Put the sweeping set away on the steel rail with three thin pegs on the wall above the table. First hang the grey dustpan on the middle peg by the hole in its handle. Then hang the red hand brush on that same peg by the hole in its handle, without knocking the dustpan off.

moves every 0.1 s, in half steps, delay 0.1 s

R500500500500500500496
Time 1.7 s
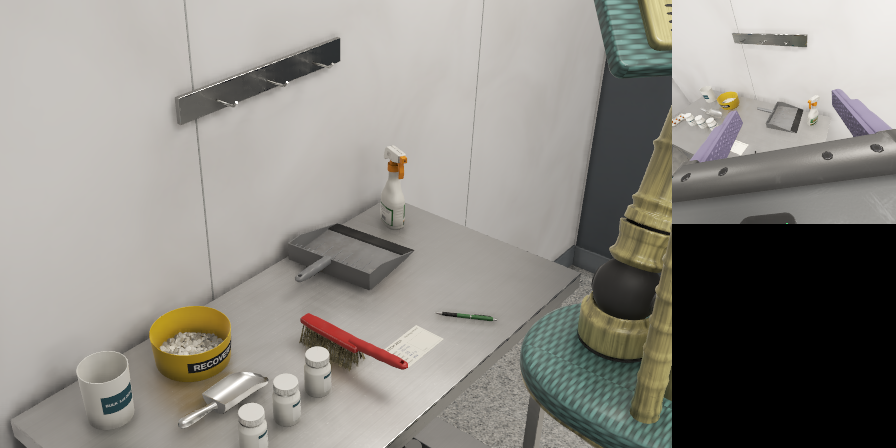C530 R647646675406519529526485595110e659624594

R496502501
R488508501497498496489
R472518504494494493500
R458526505492492491483
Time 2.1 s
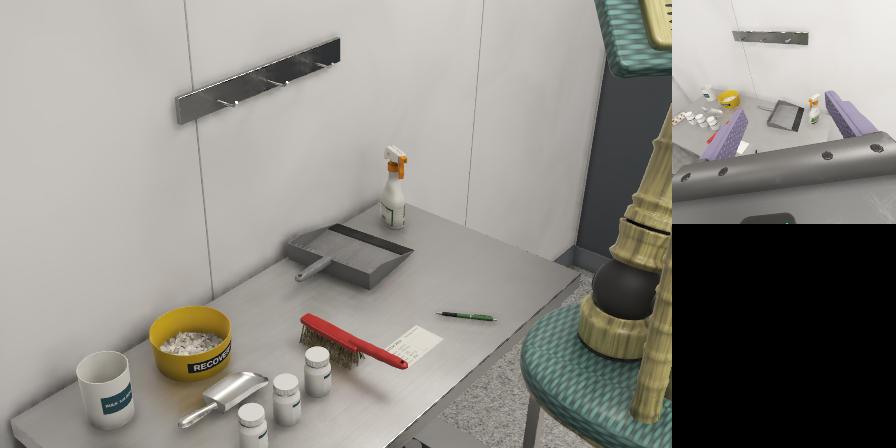C530 R644648675406522526524486596095e658624594

R442538508489490488500
R427550511486488482485
R413560512485486479500
R404566512485484477492
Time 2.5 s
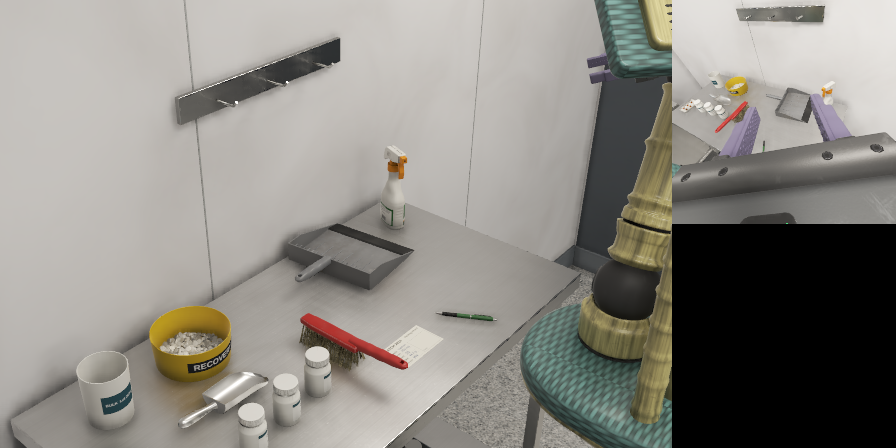C530 R629658678408535515513493599063e652624598

R402568510487482476500
R402570510489482476500
R404572510493482475500
R406574508495480477500
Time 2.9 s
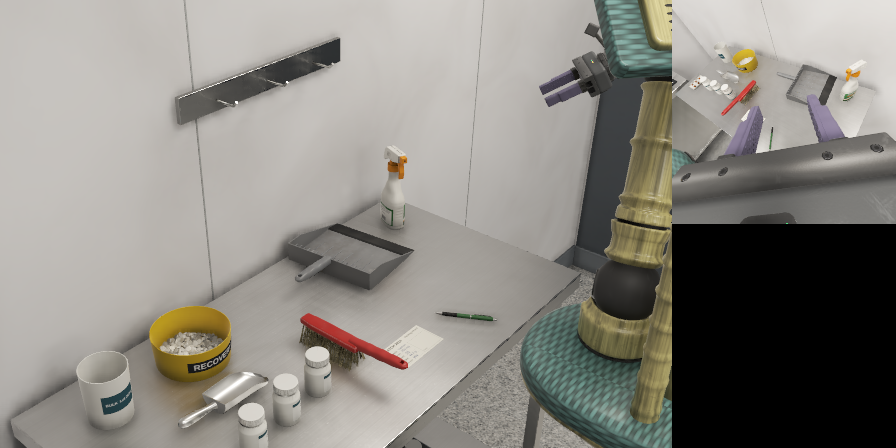C530 R607674680415552499499500600055e644625605

R405574506497480478500
R405574506501482477497
R405574506503482477497
R407574505506480478500
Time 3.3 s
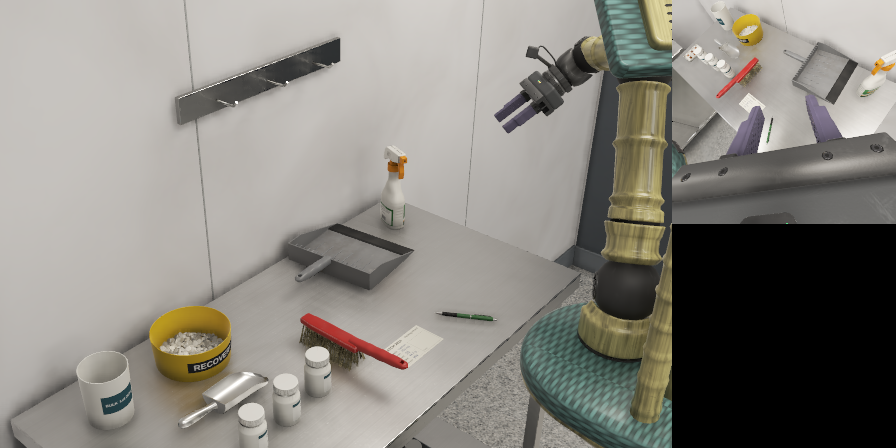C530 R586690681426566487484502599052e635629613

R407574505508480480500
R407574505510480481500
R407574503513480485500
R407574503516480487500
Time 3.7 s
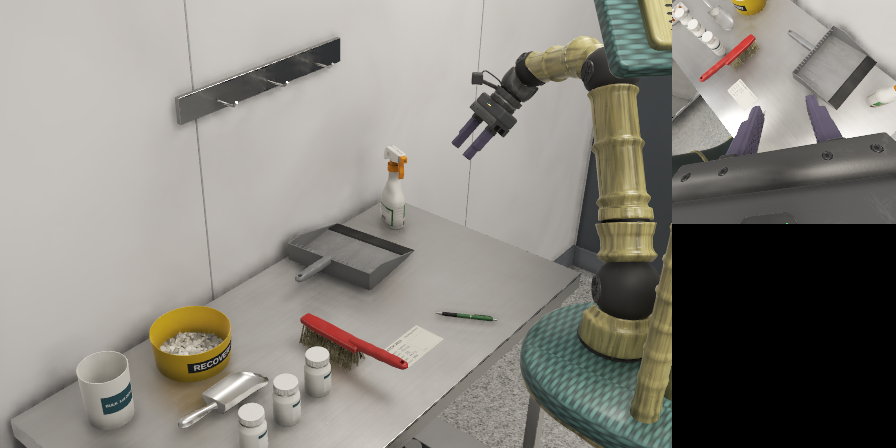C530 R565707681439577481468498595052e623635622

R407574505516480488500
R407574503518480490500
R406574501519480492500
R406572499519480494500
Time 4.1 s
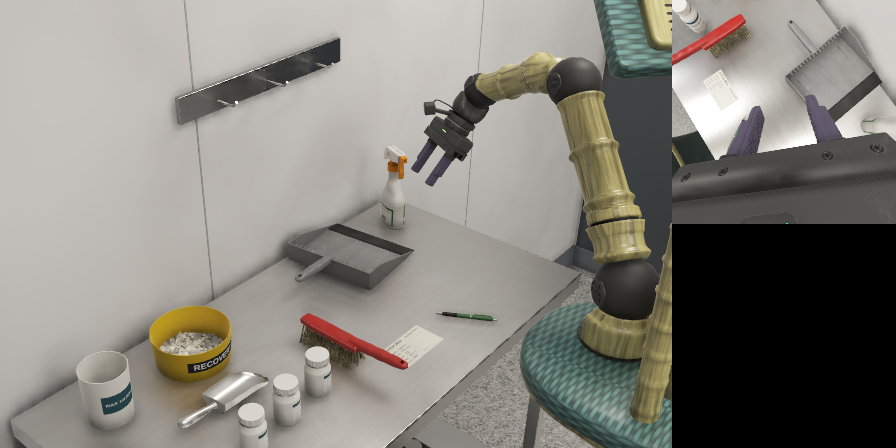C530 R545724682448583482453489588052e609644628

R406572499522480497500
R405572497523480501500
R407572495521482504500
R409572495521482504500
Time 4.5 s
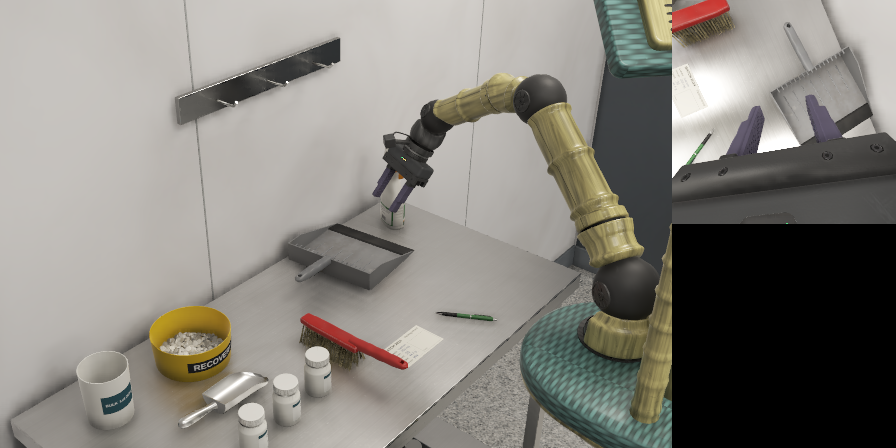C530 R524740681450586488441476577052e595654632

R415572493522482506500
R418570491520484508500
R427564491516486509500
R437560493514488507500
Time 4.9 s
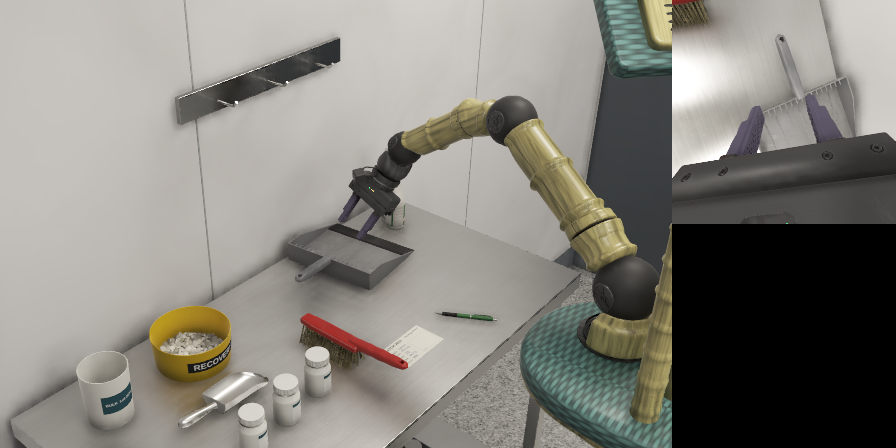C530 R506755679447585494433463564052e585666634

R449552492511490506500
R458540493509492506500
R471526496507494505500
R483518497505496503500
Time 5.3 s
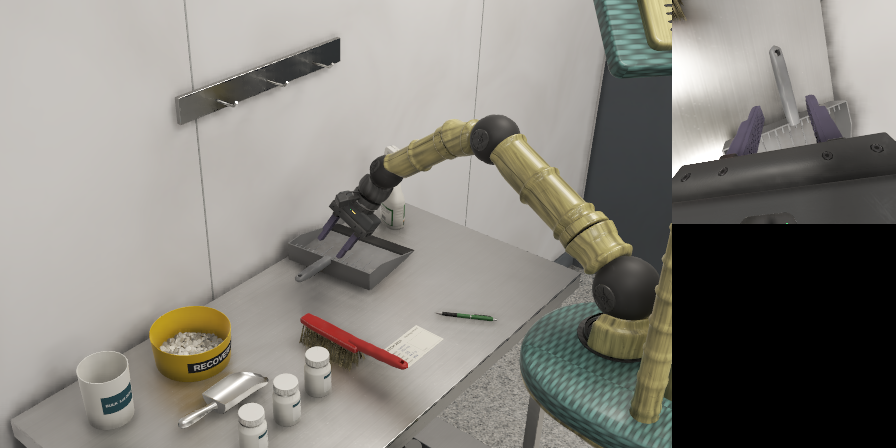C530 R496765678444583496431456557052e579675635

R491510498
hold
hold
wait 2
R496506501
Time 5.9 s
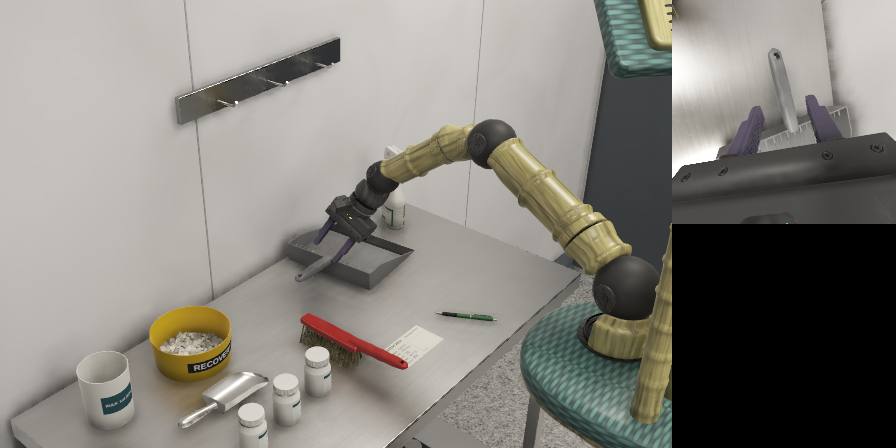C530 R495766678444583496430455556052e579676636

R492514502500498500500
R486528501
R480538502500498500500
R474544501
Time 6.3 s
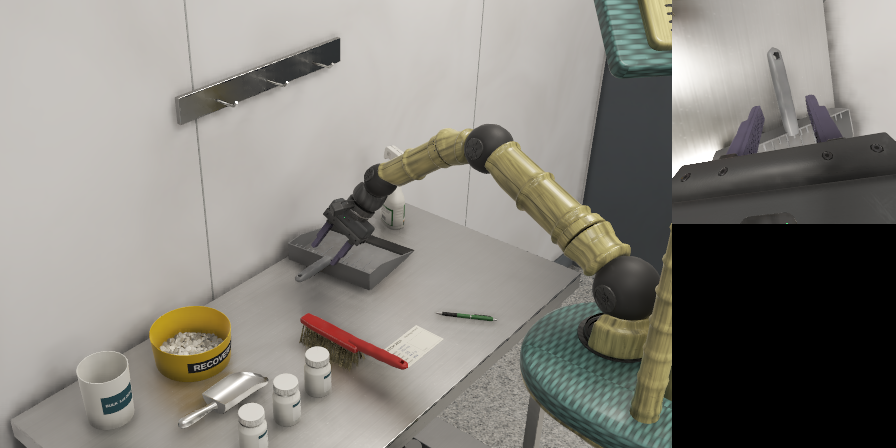C530 R493771678444583496430455555052e576683636

R474544501500498500500
R478536501
R482528502500500502500
R487518499
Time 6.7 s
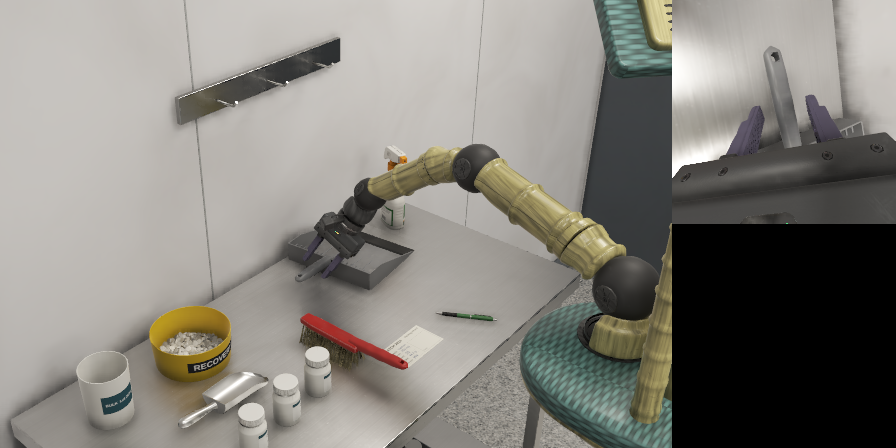C530 R488779678444583495429455554052e572693636

R494510499
R498502500
R500500500
R500500500500500500460
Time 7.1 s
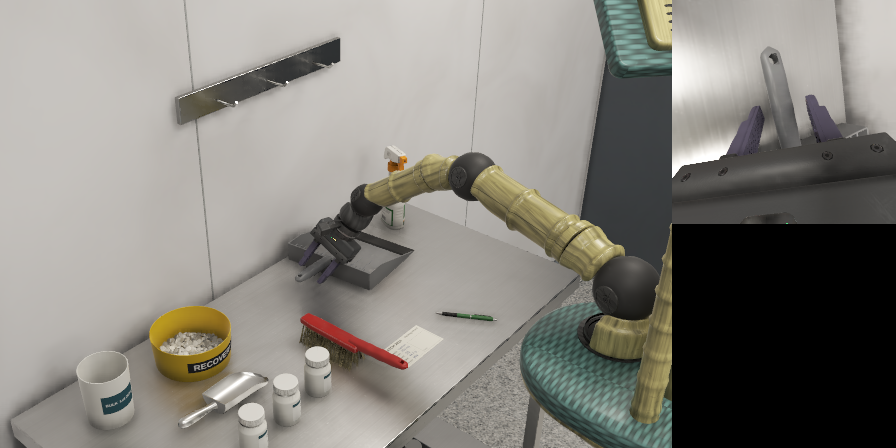C530 R486782678443582495429455554052e571694636

R500500500500500500460
R500500500500500500463
hold
hold
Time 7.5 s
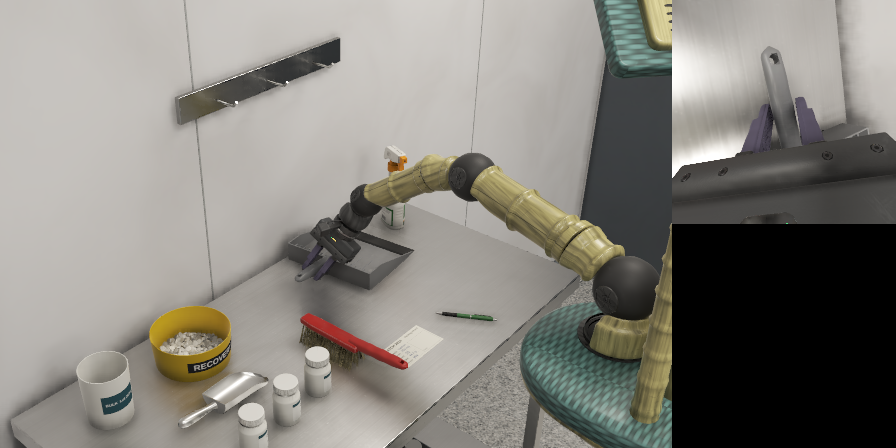C530 R486782678443582495429455554029e571695636

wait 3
R502492500498500502500
R504482499495500503500
R506466501491500508500
R508454500488500511500
R514438499482500514500
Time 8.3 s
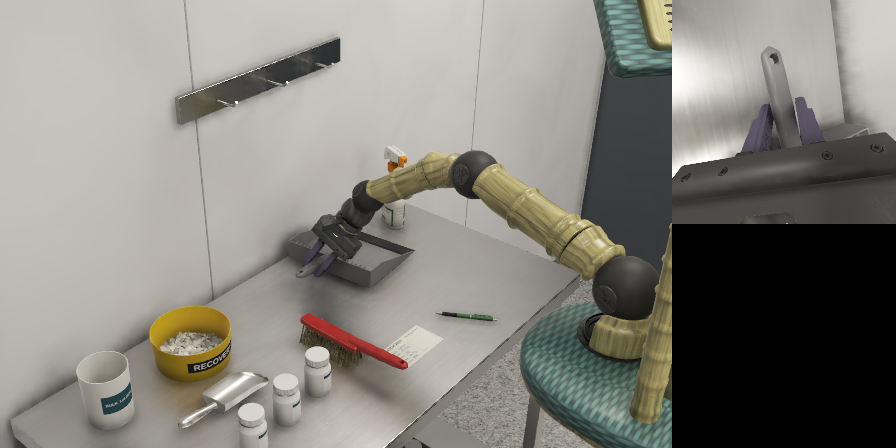C530 R487777678441580491431455556029e574692638

R520428500477500517500
R525416501477502517500e557472527
R525410501477502517500e553468520
R522406499481502516500e548462513
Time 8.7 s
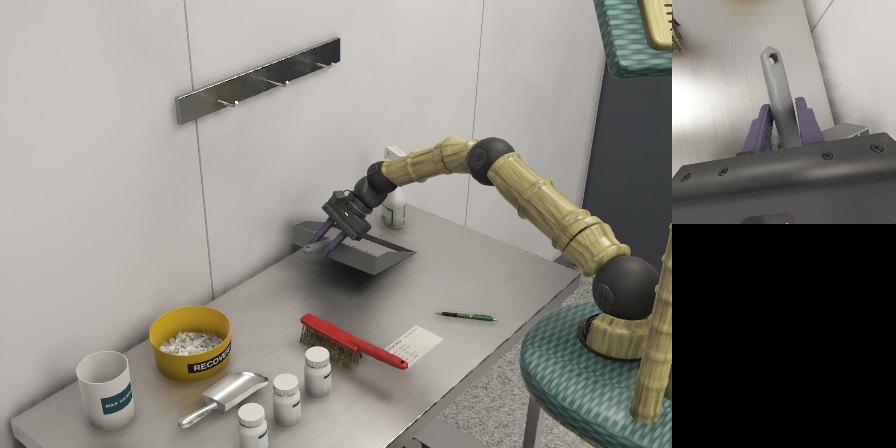C530 R491761678432570479436458565029e585686642

R520406496484504513500e544452505
R519406494488510511500
R520404488494514509500
R523400483497520507500
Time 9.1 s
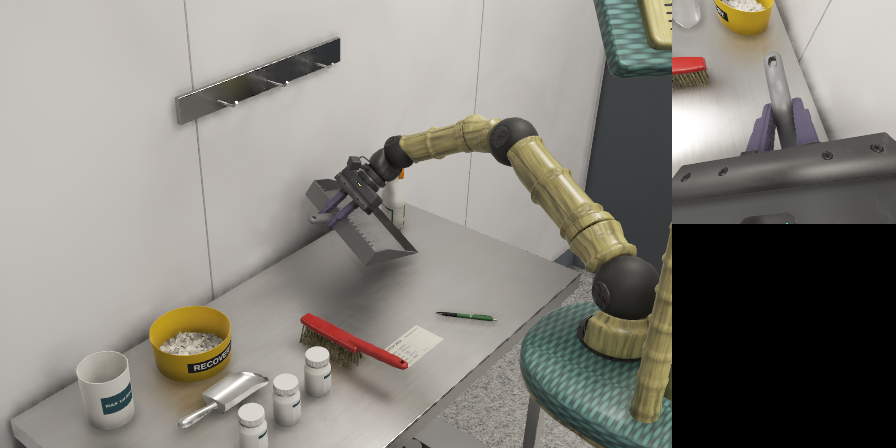C530 R496741677424561475444460573022e595672642

R524396479499526504500
R526394478501532506500
R528390476504536507500
R526388480504540509500
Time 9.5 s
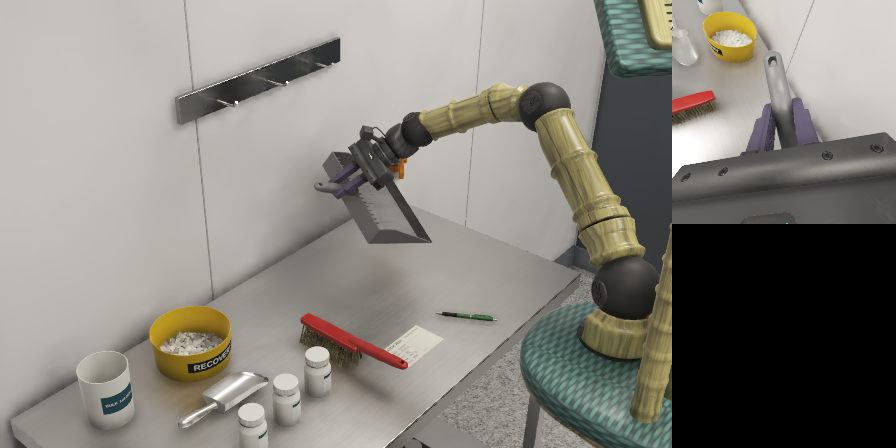C530 R502715672417556495467458585022e608649632

R520388488506546511500
R509394502507550513500
R497400517509550512500
R483408534511552514500
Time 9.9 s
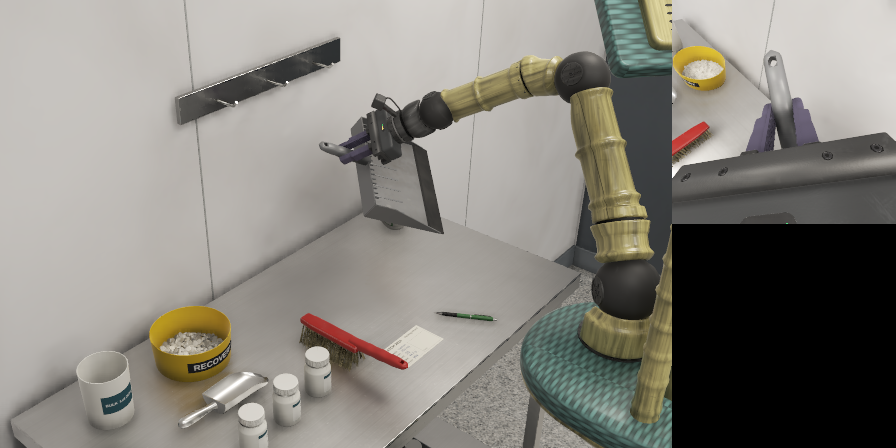C530 R504694672416548524499454589022e616634619

R469414547512554516500
R460426562513552516500e451508498
R453438567515548513500
R452450565515542511500
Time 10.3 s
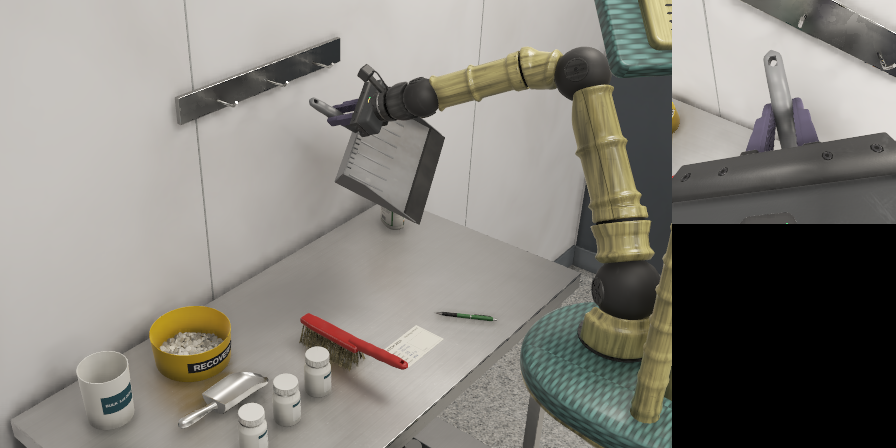C530 R497677683428536559538449577022e607635618

R457462558514536509500
R467474548512528508500
R475484536509520506500
R483490524507512503500
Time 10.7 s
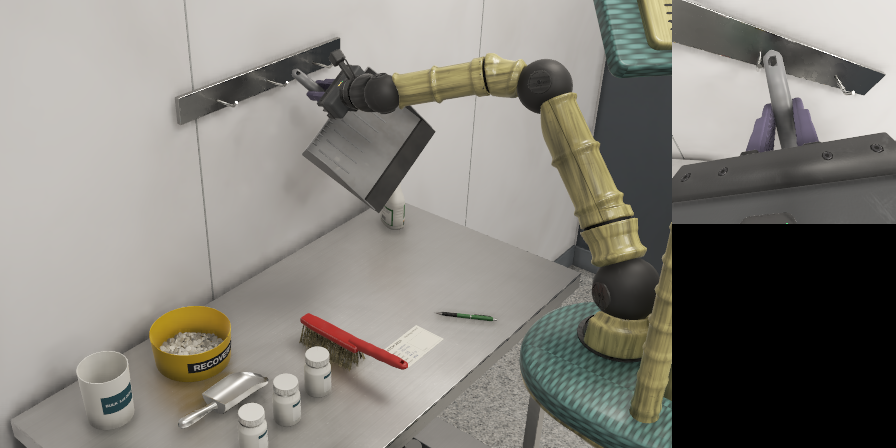C530 R488670694442525578559447561022e593642620

R491494514504508501500
hold
R500498500
hold
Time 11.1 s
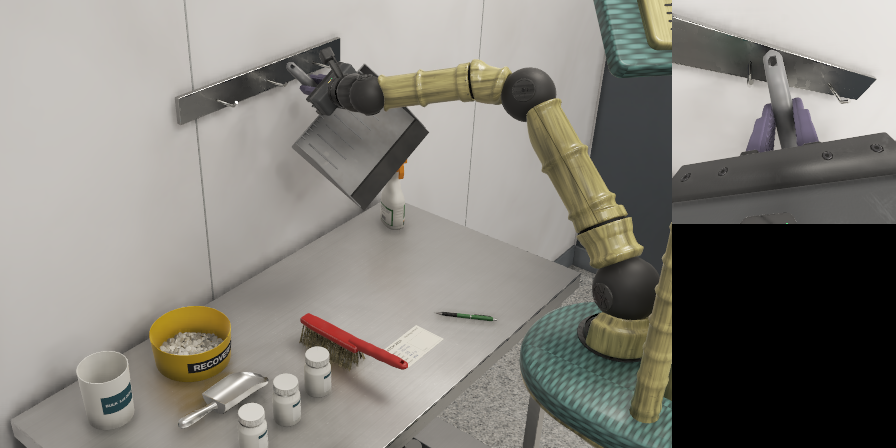C530 R486669697446522581563446556022e590644620

hold
R502498500498496498500
R502498498494492499500
R502498498488484502500
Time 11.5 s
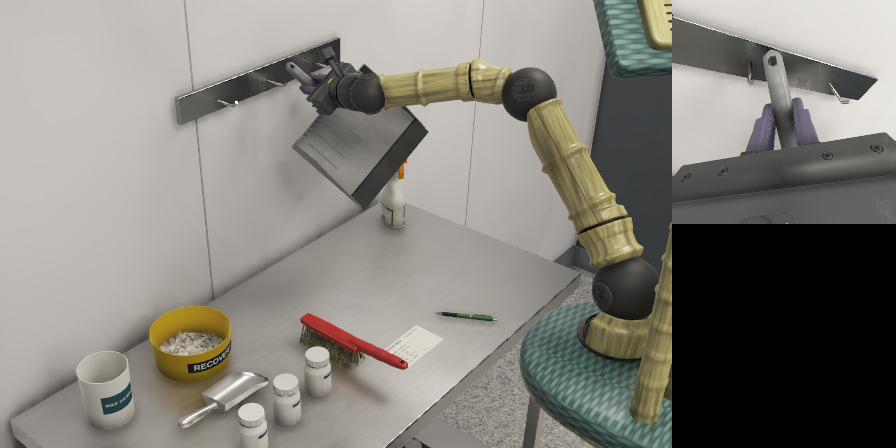C530 R486669697444524579561448559022e591644621

R499498496485478505500
R500498498481472506500
R499498496477468507500e539514531
R501496494479470508500
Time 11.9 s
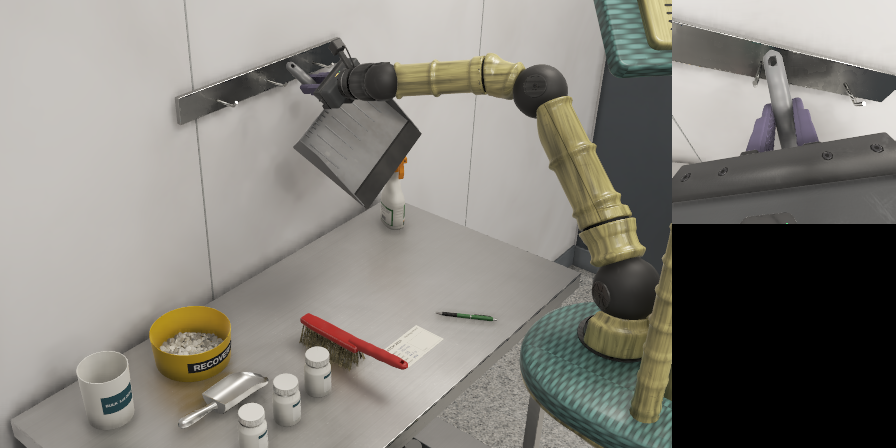C530 R486669696428531562550461577022e598645625

R503494495481476508500
R501494496487482505500
R501496496492488502500
R500498498498494500500
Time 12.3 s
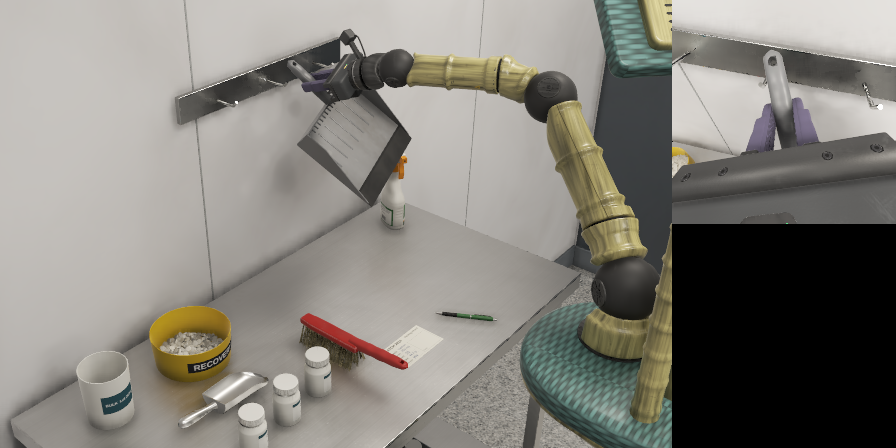C530 R486668696419533548540472587022e604652633

hold
hold
hold
hold
hold
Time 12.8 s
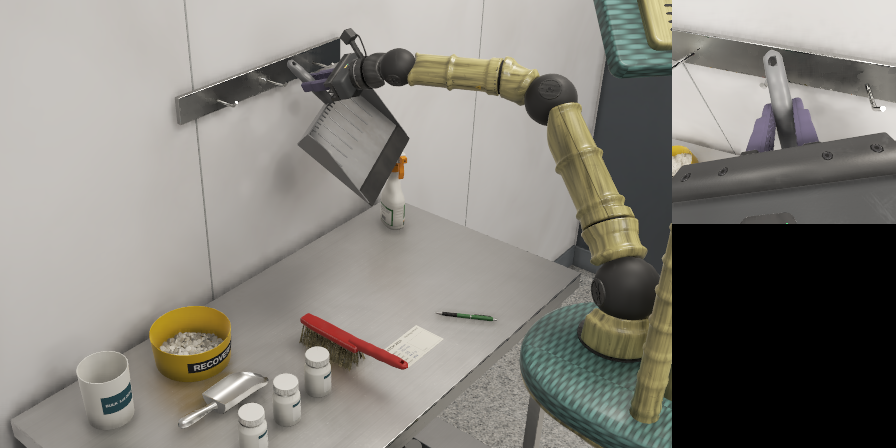C530 R486668696418533547540472588022e604652634

R502498498
R504498497
hold
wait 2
R499508488
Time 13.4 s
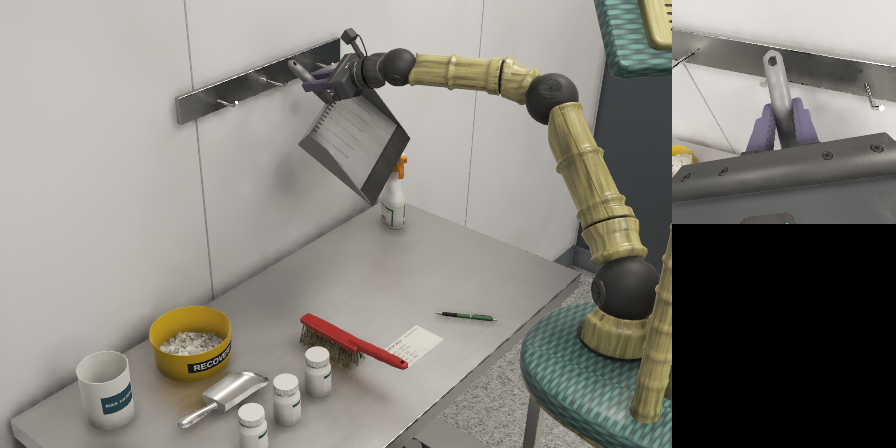C530 R486668696418533548540472587022e605652634

R499518478500500498500
R497522474
R494522479
R492518491
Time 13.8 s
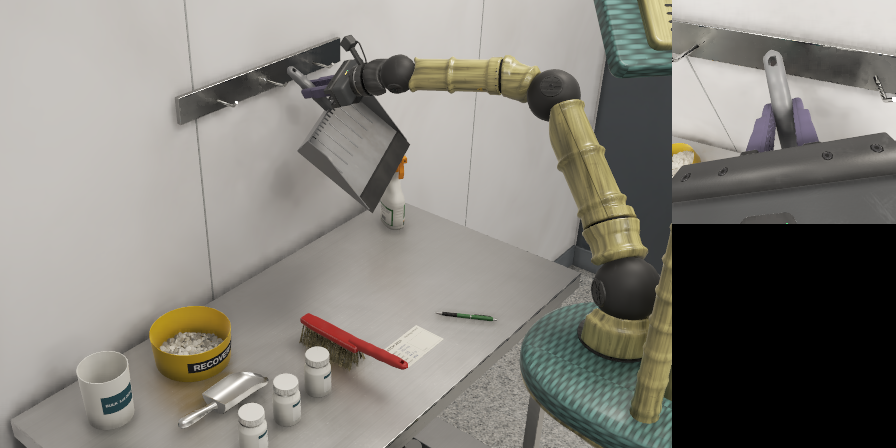C530 R485672692418533547540473588022e604648630

R494512501
R493512508
R493512508
R491512508500502500500
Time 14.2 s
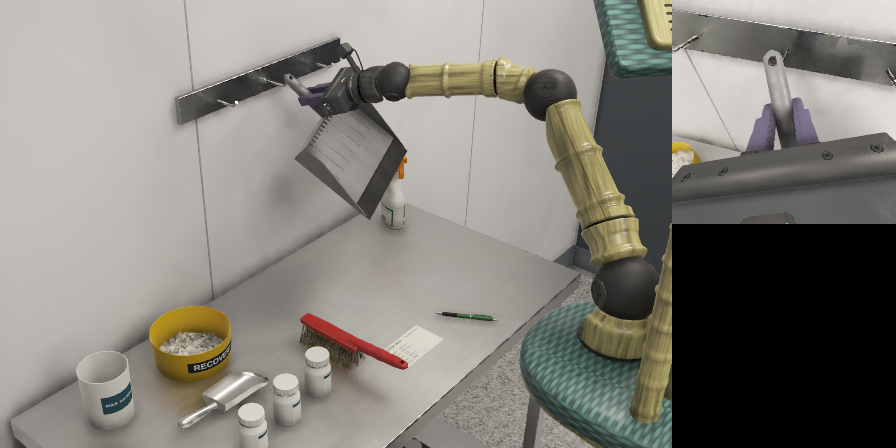C530 R484675692418533547540472588022e602650631

R491514506502500502500
R488520501505498503500e498526519
R491514504507500505500e515552544
R493504506508500509500e520560549
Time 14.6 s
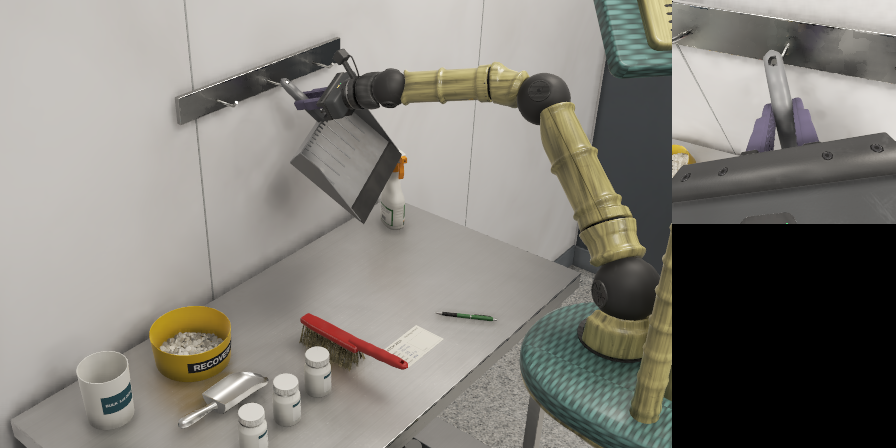C530 R481679694418530548541471587022e601656635

R495504507508500509500e516550536
R493504506510500510500
R493504506513500512500
R491504506513500514500
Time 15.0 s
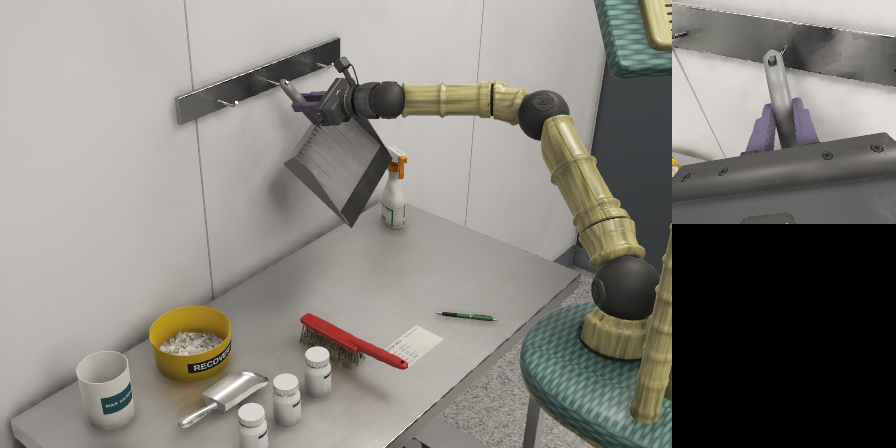C530 R480679695416519551543468584022e604669644

R491502506511500512500
R493502506510500510500
R493500506510500510500
R493500506510500510500
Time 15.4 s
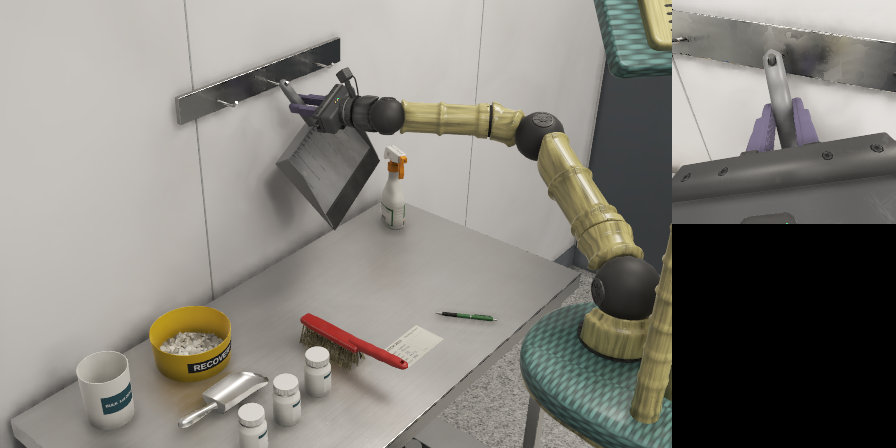C530 R478680697415506552547466581022e604683649

R493500506510500510500
R493500504505502513500
R489502498496506519500
R487502495487510525500
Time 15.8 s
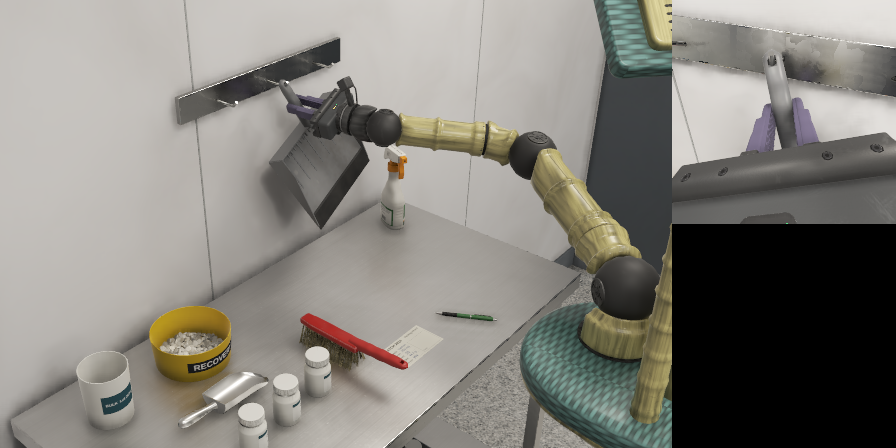C530 R477681698415495553551467579022e602696651

R486502493483512528500
R486500493483512528500
R489498494488508523500
R491498496492506518500
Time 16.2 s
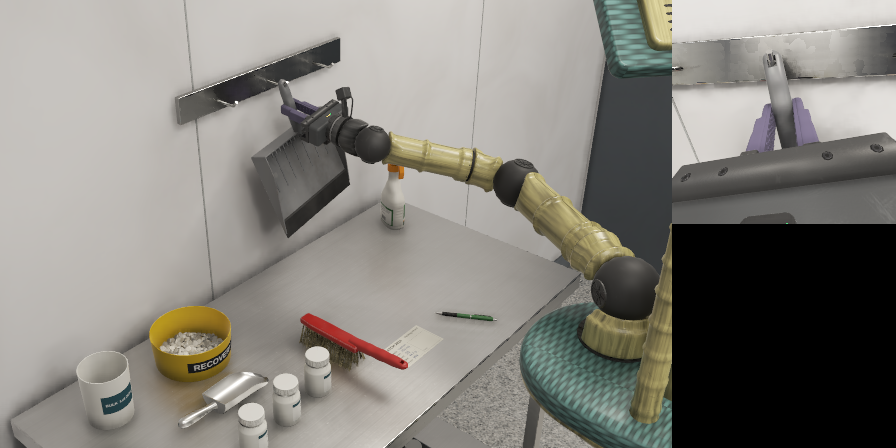C530 R474682697422484561563489577022e594710649

R491496498493506518500
R490496500495504515500
R489496506502502512500
R486496511506500509500
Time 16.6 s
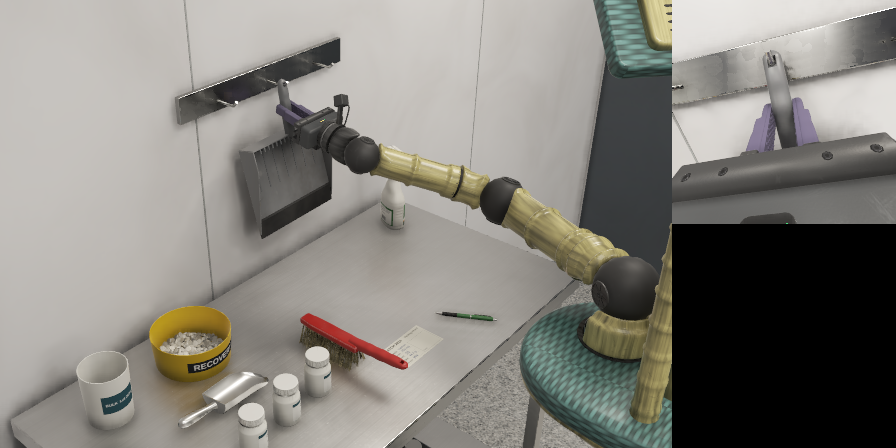C530 R471682697427478564566500575022e588717647

R482496514
R482498514
R484498513
R489498508
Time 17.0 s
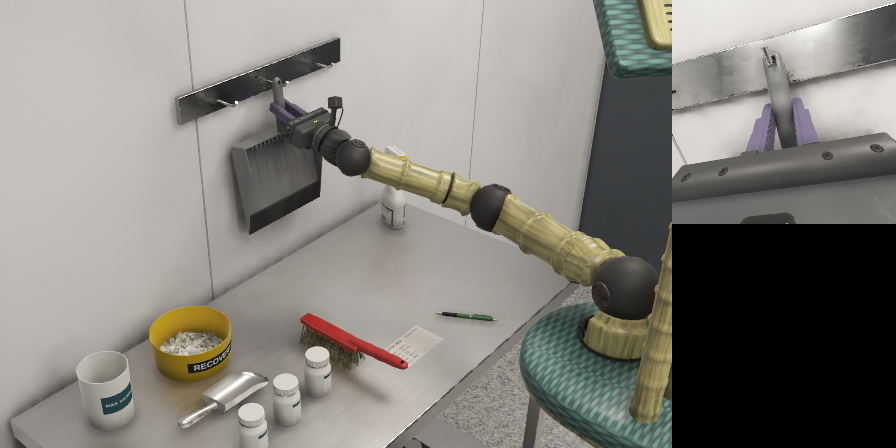C530 R467682700427474564566500575022e583717644

hold
R500496500
hold
R502496500500500500500
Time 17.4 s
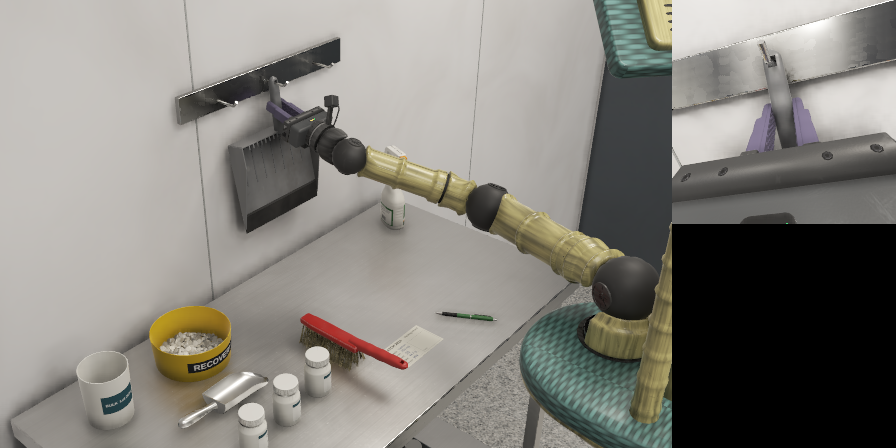C530 R466682701427474564566500575022e582717644

hold
hold
R502498500500500502520
hold
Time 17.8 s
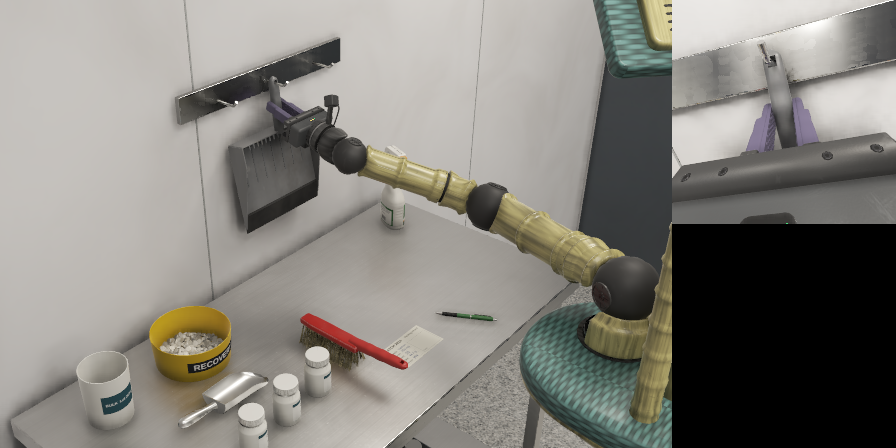C530 R466682701427474564566500575025e582717644

hold
hold
R500502498
R505500495
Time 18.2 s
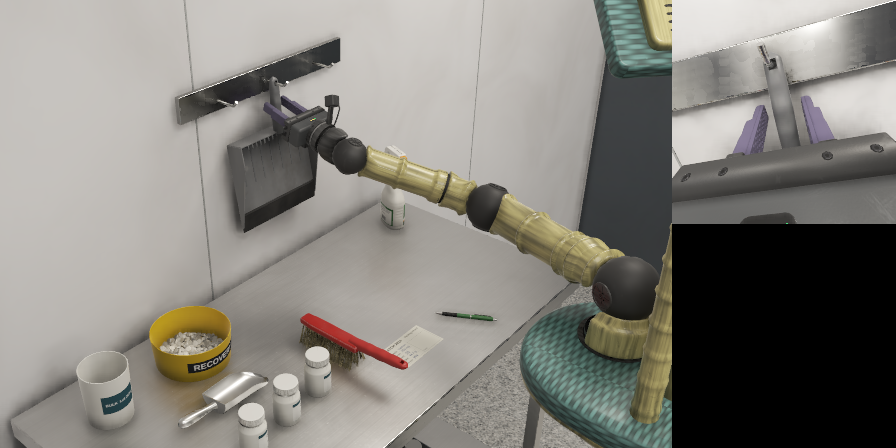C530 R467682701427474564566500575042e582717644

R514498489
R523498481
R530498475500500498500
R534500468497500496500
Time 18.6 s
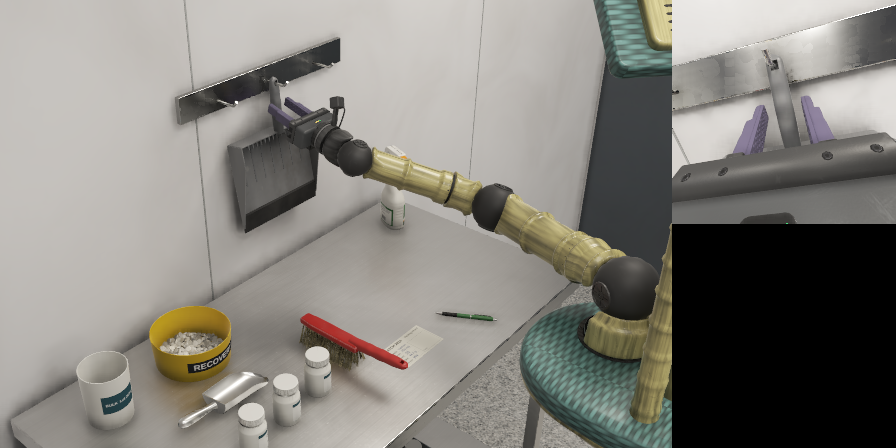C530 R471682697427475564566500575042e588718646

R539500463492500491504
R543502462487500486500
R545504462484500481504
R545508460479500478500
